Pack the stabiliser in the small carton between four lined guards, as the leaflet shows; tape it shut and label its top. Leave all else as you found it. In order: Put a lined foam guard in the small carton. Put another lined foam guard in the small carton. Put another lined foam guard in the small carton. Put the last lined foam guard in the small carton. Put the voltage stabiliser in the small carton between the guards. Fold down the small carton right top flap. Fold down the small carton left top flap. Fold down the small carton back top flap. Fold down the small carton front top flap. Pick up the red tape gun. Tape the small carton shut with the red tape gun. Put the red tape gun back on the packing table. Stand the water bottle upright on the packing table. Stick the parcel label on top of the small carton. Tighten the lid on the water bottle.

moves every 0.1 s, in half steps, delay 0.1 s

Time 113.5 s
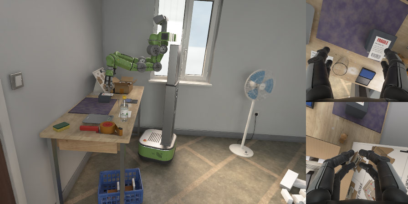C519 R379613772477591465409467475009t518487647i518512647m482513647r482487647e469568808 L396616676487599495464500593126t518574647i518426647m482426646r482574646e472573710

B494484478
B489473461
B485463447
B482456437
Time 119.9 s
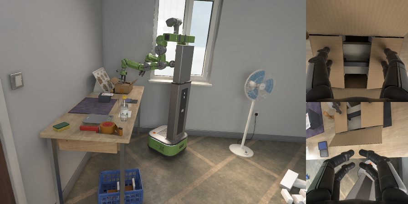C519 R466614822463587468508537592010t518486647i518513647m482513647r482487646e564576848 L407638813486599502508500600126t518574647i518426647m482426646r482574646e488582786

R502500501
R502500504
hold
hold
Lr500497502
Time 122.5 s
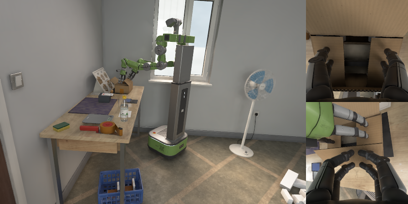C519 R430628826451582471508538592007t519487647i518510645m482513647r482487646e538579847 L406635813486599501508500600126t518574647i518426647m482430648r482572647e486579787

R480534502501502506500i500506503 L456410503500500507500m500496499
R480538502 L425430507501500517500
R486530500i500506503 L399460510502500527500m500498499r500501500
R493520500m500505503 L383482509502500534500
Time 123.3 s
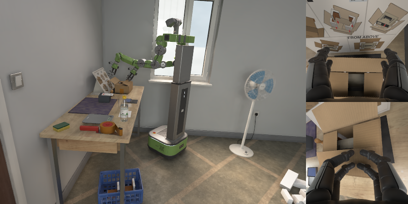C519 R425633827448581472508537592011t519487647i518514647m482508644r482487646e535579847 L371618816459591504508500600126t518574647i518426647m482426647r482574647e470573790

R514420561502500501500 L465496504501500517500
R520418565504498500500i500501500m500502500 L487496501501500510500
R541432573514494500500 L500498500
R568458583526490500500m500496498
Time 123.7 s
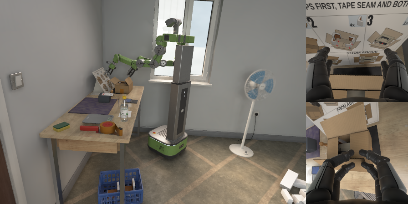C519 R427618839447581473507536593010t519487647i518512647m482518649r482487646e537575852 L361617817448585504508500600126t518574647i518426647m482426647r482574647e467574791

R587478590536486499500m500496498
R596486591542484498500
R598488592544484497500m500498499
R597490594543484496500
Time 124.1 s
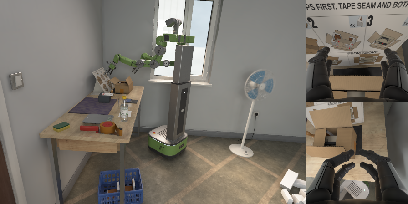C519 R445611860449585490497510599010t519487647i518513647m482514647r482487646e553577854 L361617817447585504508500600126t518574647i518426647m482426647r482574647e468574791

R592490591539484494500m500499500
R584492581536486495500
R572494566532490494500
R554494549522492495500
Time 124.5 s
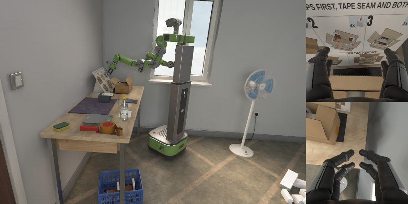C519 R460610877450587506487486598010t519487647i518513647m482513647r482487646e563579855 L361617817447585504508500600126t518574647i518426647m482426647r482574647e468574791

R535494531514494497500
R518498513507498497500
R507498504
hold
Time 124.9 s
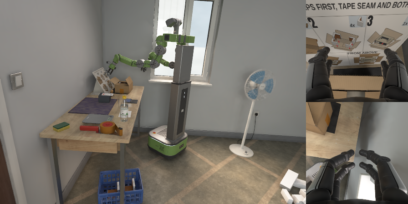C519 R468609884452586514483475595010t519487647i518513647m482513647r482487646e568580854 L361617817447585504508500600126t518574647i518426647m482426647r482574647e468574791

Re485542505
Re485544505
Re488536504
R504500500
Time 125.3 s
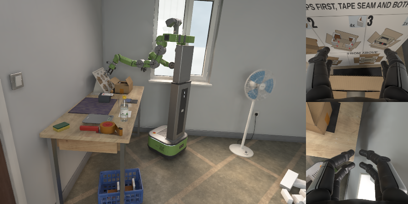C519 R468609884452587514483475595010t519487647i518513647m482513647r482487646e568581854 L361617817447585504508500600126t518574647i518426647m482426647r482574647e468574791

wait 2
R504498500 L505498503
Re491532504
R504500500
hold
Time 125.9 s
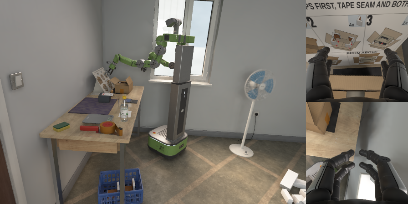C519 R468609884452587514483475595010t519487647i518513647m482513647r482487646e567583855 L362617817447585504508500600126t518574647i518426647m482426647r482574647e468574791

hold
Re503490499 L504514500e500496500
L506534502
L507552500
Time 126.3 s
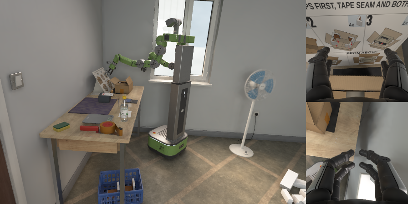C519 R468609884452587514483475595010t519487647i518513647m482513647r482487646e568582854 L362618817447585504508500600126t518574647i518426647m482426647r482574647e468574791

L507562500
L506552499
L510536499
L524504499500500500500
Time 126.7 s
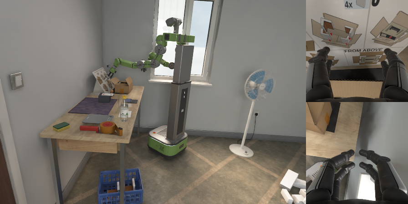C519 R468609884452587514483475595010t519487647i518513647m482513647r482487646e568582854 L362631817447585504508500600126t518574647i518426647m482426647r482574647e469578791

L542476498499500497500
L560460495499500490500
L573462494499500483500
L581474495498500480500
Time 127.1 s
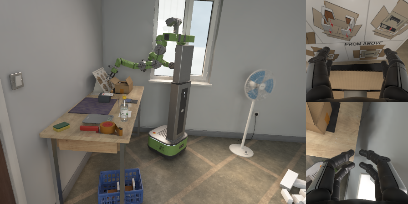C519 R468609884452587514483475595010t519487647i518513647m482513647r482487646e568582854 L370628816450586504508500600126t518574647i518426647m482426647r482574647e475579790

L590498493497500475500
L594510493497500475500
L592518492497500475500m500502501r500499500
L583518493497500475500m500502501r500499500
